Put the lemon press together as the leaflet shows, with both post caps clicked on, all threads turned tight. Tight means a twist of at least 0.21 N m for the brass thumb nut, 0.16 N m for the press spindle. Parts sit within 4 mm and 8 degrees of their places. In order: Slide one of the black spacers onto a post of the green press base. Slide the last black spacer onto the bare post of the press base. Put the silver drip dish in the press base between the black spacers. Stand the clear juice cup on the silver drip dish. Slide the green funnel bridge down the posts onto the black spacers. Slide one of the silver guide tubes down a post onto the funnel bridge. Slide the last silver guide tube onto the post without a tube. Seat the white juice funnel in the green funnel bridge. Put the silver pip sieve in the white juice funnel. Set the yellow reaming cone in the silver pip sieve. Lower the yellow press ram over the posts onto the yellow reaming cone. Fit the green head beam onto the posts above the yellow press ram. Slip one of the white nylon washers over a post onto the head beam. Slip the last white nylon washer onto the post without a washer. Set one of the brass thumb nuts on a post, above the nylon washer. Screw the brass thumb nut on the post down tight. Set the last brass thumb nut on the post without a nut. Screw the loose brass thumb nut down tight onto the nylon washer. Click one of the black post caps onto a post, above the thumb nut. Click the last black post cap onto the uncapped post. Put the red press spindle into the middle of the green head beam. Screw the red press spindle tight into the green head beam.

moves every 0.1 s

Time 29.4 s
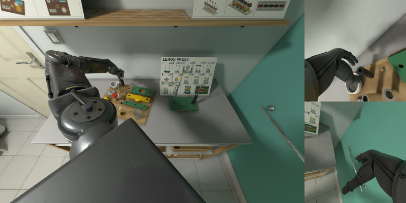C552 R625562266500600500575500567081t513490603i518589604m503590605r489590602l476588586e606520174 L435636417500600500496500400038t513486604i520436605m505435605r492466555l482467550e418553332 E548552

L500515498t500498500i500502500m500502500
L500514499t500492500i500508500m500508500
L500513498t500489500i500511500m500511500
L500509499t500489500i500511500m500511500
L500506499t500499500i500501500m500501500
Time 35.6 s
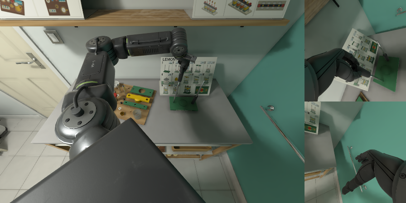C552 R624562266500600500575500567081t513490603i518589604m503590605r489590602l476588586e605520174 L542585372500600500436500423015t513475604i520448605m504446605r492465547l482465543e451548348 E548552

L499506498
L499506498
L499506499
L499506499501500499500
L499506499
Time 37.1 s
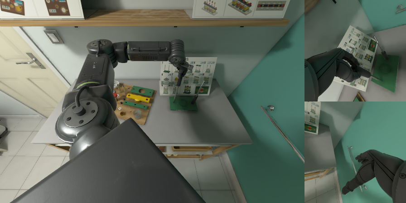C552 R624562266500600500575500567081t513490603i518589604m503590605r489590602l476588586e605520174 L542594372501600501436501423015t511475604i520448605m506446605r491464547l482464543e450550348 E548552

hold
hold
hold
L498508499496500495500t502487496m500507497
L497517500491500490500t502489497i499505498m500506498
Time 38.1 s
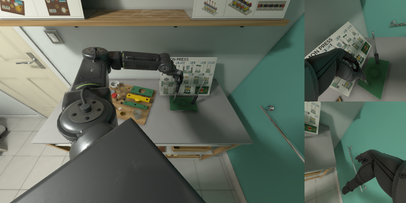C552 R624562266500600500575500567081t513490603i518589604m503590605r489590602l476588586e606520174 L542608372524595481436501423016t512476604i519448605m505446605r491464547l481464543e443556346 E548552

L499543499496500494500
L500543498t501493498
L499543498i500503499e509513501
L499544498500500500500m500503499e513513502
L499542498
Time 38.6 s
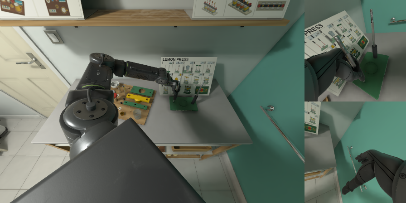C552 R624562266500600500575500567081t513490603i518589604m503590605r489590602l476588586e606520174 L542630372528593478436501423017t512476604i519447605m505445605r491464547l481464543e445562346 E548552

L499535499
L499527499
L500517499
L500511498
L500506499
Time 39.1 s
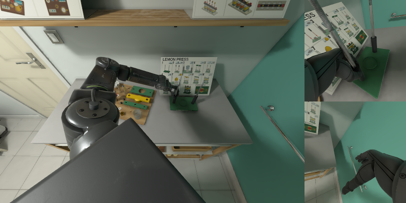C552 R624562266500600500575500567081t513490603i518589604m503590605r489590602l476588586e605520174 L542640372528593478436501423017t512476604i519447605m505445605r491464547l481464543e449566346 E548552

L499503499
L499501499
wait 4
L499500499
hold
hold
Lt501497500i500502500m500502500
L499499499t499500500i500501500m500501500
Lt500501500i500499500m500499500
Lt500502500i500498500m500498500
Lt500502500i500497500m500498500
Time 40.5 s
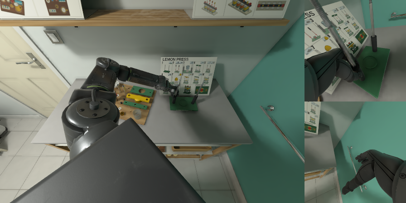C552 R624562266500600500575500567081t513490603i518589604m503590605r489590602l476588586e605520174 L541641372528593478436501423020t512477604i520445605m506443605r491464547l481464543e449567346 E548552

L499497499t500503500i500497500m500497500
L495486502t500505500i500494500m500495500r500502502l500502502
L489474505500499500500t500505500i500494500m500495500r501502503l500501502
L474469505500497501500r500502506l501502504
L458471503501494503500l501501502
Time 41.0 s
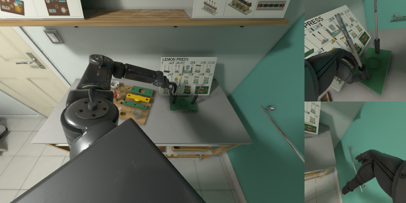C552 R624562266500600500575500567081t513490603i518589604m503590605r489590602l476588586e605520174 L536632373528594479438501422032t512483604i520438605m506438605r492466551l482466546e444563345 E548552

L445481499501492504500t500507500i500493500m500494500r500500503
L438491496501490505500t500512500i500488500m500489500r500500502l500500501
L436498493501489505500t500517500i500484500m500484500
L436502492501489505500t500514500i500486500m500486500r500500502l500500501
L436503490501488506500i500492500l500500501
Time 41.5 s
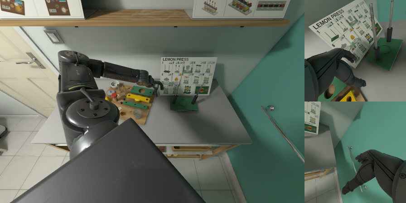C552 R624562266500600500575500567081t513490603i518589604m503590605r489590602l476588586e606520174 L509629372524596485451499413067t512500604i520421605m506421605r492466555l482467548e425555337 E548552

L435504490501487506500l500500501
L435504489501487506500l500500501
L435504488501487506500l500500501e471482472
L436503488501486507500e471484469
L436503488501486507500l501500501e475485469
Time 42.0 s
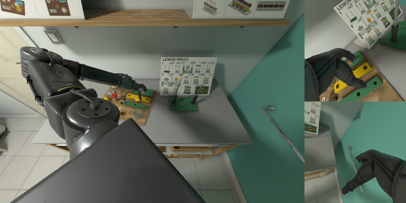C552 R625562266500600500575500567081t513490603i518589604m503590605r489590602l476588586e606520174 L480631368518598492470497405071t512502604i520419605m506419605r492466555l482467549e410546324 E548552

L437503487501486507500
L436502487501486507500
L436502487501486506500
L437502487501486506500
L437503487501487506500
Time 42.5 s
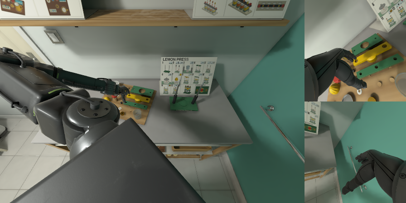C552 R625562266500600500575500567081t513490603i518589604m503590605r489590602l476588586e606520174 L452632363510599496492497400071t512502604i520419605m506419605r492466555l482467549e401539310 E548552

L437504487501488506500
L437508487501488506500
L440513487501489506500
L448524488501490505500
L459533490501492504500
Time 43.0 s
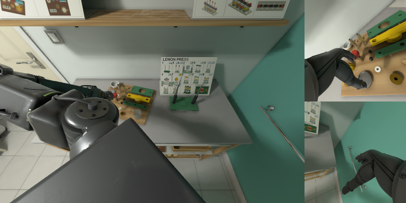C552 R625562267500600500575500567081t513490603i518589604m503590605r489590602l476588586e606520175 L426639358502600499509499400071t512502604i520419605m506419605r492466555l482467550e396537298 E548552

L475534494501494503500
L488529497
L497518498
L500508499500499501500
L500501499
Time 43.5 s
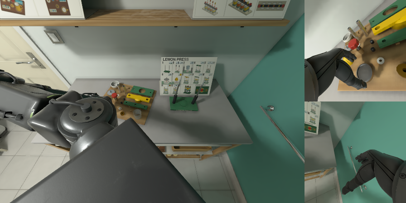C552 R625562266500600500575500567081t513490603i518589604m503590605r489590602l476588586e606520174 L421649357500600500513500401071t512502604i520419605m506419605r492466555l482467550e395546297 E548552

hold
hold
L500504499
L500509499
L500513499
L500515499
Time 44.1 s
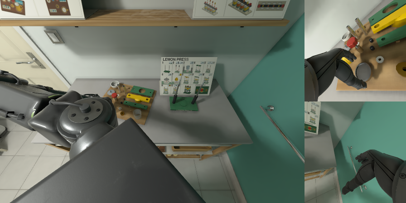C552 R625562267500600500575500567081t513490603i518589604m503590605r489590602l476588586e606520175 L421651357500600500514500401071t512502604i520419605m506419605r492466555l482467550e395548298 E548552

L500515499
L500513499t500496500i500503500m500503500
L500509499t500490500i500509500m500508500
L500506499t500494500i500511500m500511500
Lt500494500i500505500m500505500
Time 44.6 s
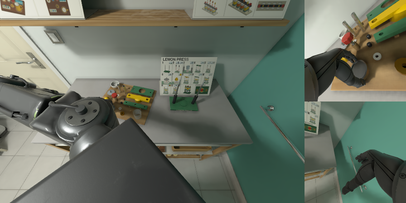C552 R625562267500600500575500567081t513490603i518589604m503590605r489590602l476588586e606520175 L421657357500600500514500401057t512496604i520427605m506426605r492466555l482467550e395553300 E548552

Lt500499500i500499500m500505500
Lt501494500i500501500m500501500
Lt501490500i500505500m500503499r500500498l500500499
Lt501486500i499507500m500505499l500500498
L500497499r500500497
L502486499500501500500t500486500i499507500m500507500l501500498
L506472499501502500500t500487499i500508500r500500498l501500498
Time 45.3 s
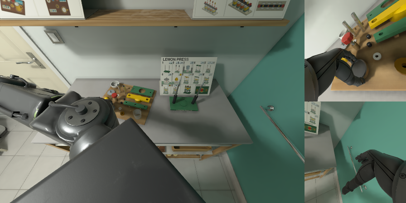C552 R625562267500600500575500567081t513490603i518589604m503590605r489590602l476588586e606520175 L421657357500600500513500401053t513493605i520427605m506428605r492466553l482467548e395552300 E548552

L519461497501505500500r500500498
L533456495500508500500r500500498l500500498
L547459494500510500500
L556465493500511499500t501486499i499507500r500500498l500500498
L561471493500511499500
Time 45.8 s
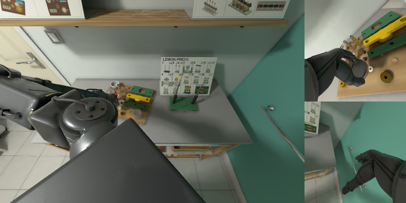C552 R625562267500600500575500567081t513490603i518589604m503590605r489590602l476588586e606520175 L436639356500600500502500400053t512494604i520428605m506428606r492467550l482467545e396541300 E548552

L563476493500512499500
L564480492500512500500r500499498l500499499
L564483492500511500500
L565485492500509500500
L565486493500507499500
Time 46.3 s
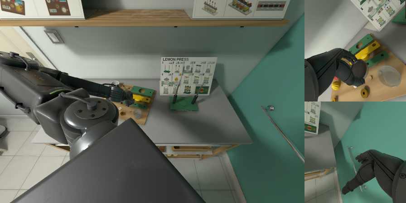C552 R625562267500600500575500567081t513490603i518589604m503590605r489590602l476588586e606520175 L465630353499600500485500401053t512494604i520428606m506428606r492466548l482466543e402543312 E548552

L565488493
L565490493500503499500
L566492493t502486499r500499500l500499499
L565494493
L557495494
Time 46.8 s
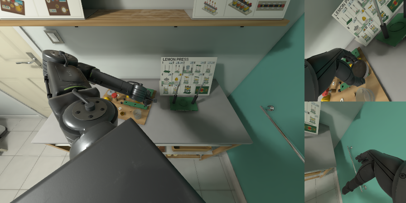C552 R625562266500600500575500567081t513490603i518589604m503590605r489590602l476588586e606520174 L494626350500600500481500402053t513493605i520428606m506428606r492465547l482465543e419553333 E548552

L548496496
L542498495500499499500m499506499r499499499e549503527
L545500496500498499500e563486530
L553500497501497500500e579477530
L560500500501497501500e586476524
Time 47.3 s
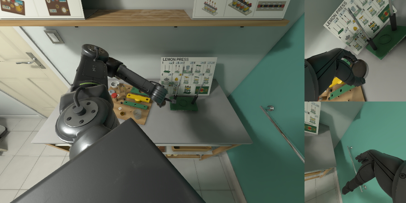C552 R625562266500600500575500567081t513490603i518589604m503590605r489590602l476588586e606520174 L516626349501600500483500401053t513493605i520428606m505428606r491464547l482465542e445552347 E548552

L565503500501496501500e585484514
L566506501500496500500
L565510502500496499500t500487499m501506499
L561516507500496499500
L557523513500496499500
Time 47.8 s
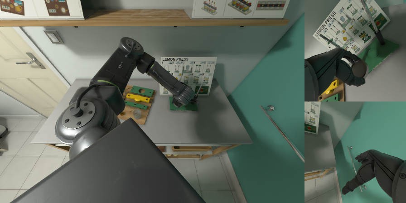C552 R624562266500600500575500567081t513490603i518589604m503590605r489590602l476588586e605520174 L542629350500600500489500401053t513494605i520428606m505428606r491464547l482465542e478551349 E548552

L548530524500497499500
L536536534500497499500
L522537541500497499500
L510534543e517523491
L502528536501498499500
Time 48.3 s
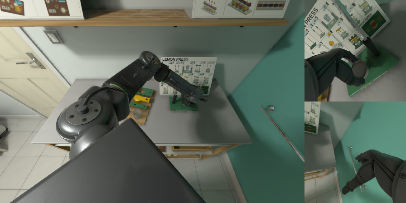C552 R624562266500600500575500567081t513490603i518589604m503590605r489590602l476588586e605520174 L560645365499600499495499400053t512494604i520428606m506428606r491464547l482465542e493561344 E548552

L499522525
L498514513
L497507505
L497502502
hold
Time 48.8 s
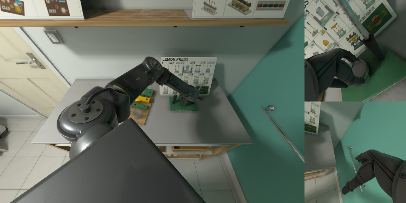C552 R624562266500600500575500567081t513490603i518589604m503590605r489590602l476588586e605520174 L560651371500600500496500400053t512494604i520428606m506428606r491464547l482465542e495565343 E548552

L498500500
hold
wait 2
L498500499
L497501499
L497503499
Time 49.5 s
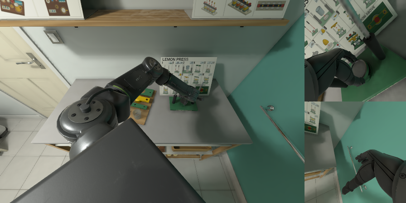C552 R624562266500600500575500567081t513490603i518589604m503590605r489590602l476588586e605520174 L560652371500600500496500400053t512494604i520428606m506428606r491464547l482465542e495566343 E548552

L498504499
L499505500
L500505500
L499505499
L499504499
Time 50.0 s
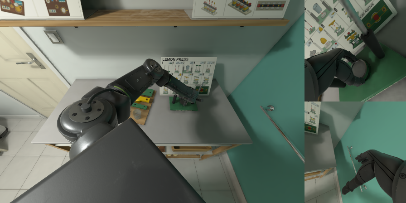C552 R624562266500600500575500567081t513490603i518589604m503590605r489590602l476588586e605520174 L560655371500600500496500400053t512494604i520428606m506428606r491464547l482465542e496567342 E548552

L499503499
hold
hold
Lt500487499
L499499500t500494500i500503500m500503500
Lt500501500i500499500m500500501
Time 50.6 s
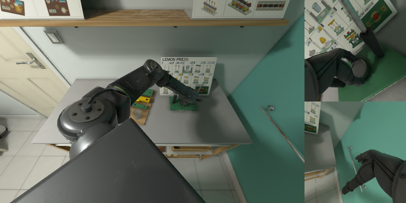C552 R624562266500600500575500567081t513490603i518589604m503590605r489590602l476588586e605520174 L560655371500600500496500400053t512494604i520428606m506428605r491464547l482465542e496568342 E548552

L499498500m500499500
Lt500501500i500498500m500498500
Lt500502500i500498500m500497499
L499497499t500503500i500496500m500496500
L500485496500502500500t500506500i500494500m500493500r500500501l500500502
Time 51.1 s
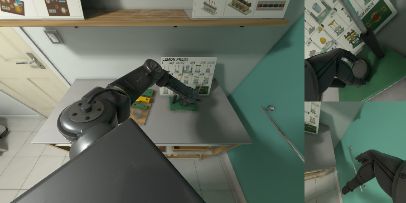C552 R624562266500600500575500567081t513490603i518589604m503590605r489590602l476588586e605520174 L560654371500600500496500400061t512497604i520424606m506424605r491464547l482465542e496568342 E548552

L501471491500505500500r500502505l500501503e493480507
L498463477500512500500r500501504l501502505e486473511
L493465463500517500500t500502500i500498500r501502504l501503504e479473512
L481475456500521500500r501502503l501501504e470479512
L470484457499522500500r500501503l500500503e464484511
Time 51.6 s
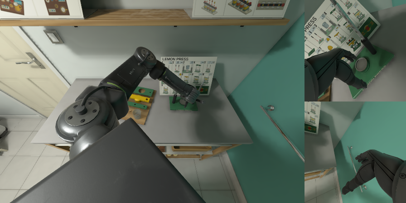C552 R624562266500600500575500567081t513490603i518589604m503590605r489590602l476588586e605520174 L557641359500600501474501403071t512503604i520419606m506419605r492467553l482467548e488558347 E548552

L461492464499523500500e457487510
L457496470499523500500
L455498476499523501500r500500501e446500505
L454499479499523501500e439507501
L454499483499523500500r500499501e436509496
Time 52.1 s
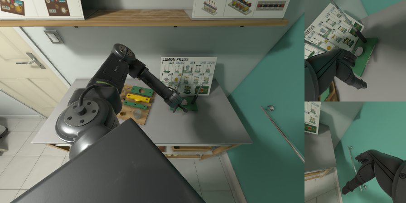C552 R624562266500600500575500567081t513490603i518589604m503590605r489590602l476588586e605520174 L538639347500600500443500418071t512503604i520419606m506419605r492467555l482467550e466556350 E548552

L454499486499524500500
L454499488499524500500e437501487
L454499490500523500500e439499483
L454498492500523500500e438500477
L454498493500523500500
